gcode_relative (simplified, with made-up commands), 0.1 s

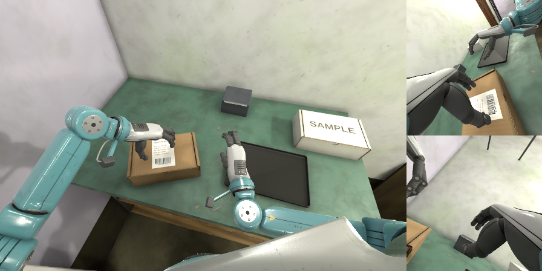R 425 -175 121, 85 -2 -53, 50 -28 82, 49, tips 15 15 125, 21 79 125, 4 79 125. L 456 35 132, 3 -8 -100, -27 96 -9, 74, tips 16 -4 124, 21 -91 125, 4 -94 125. Base. Head -15 52. Camera 111 -20 614, 60 -16 -79, -26 -97 0

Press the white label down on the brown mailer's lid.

T1 G91 G1 X0.0 Y0.0 Z0.0 A0.0 B0.0 C0.0 S49.9
T2 G91 G1 X6.6 Y9.8 Z12.4 A-2.9 B-1.0 C2.8 S70.9
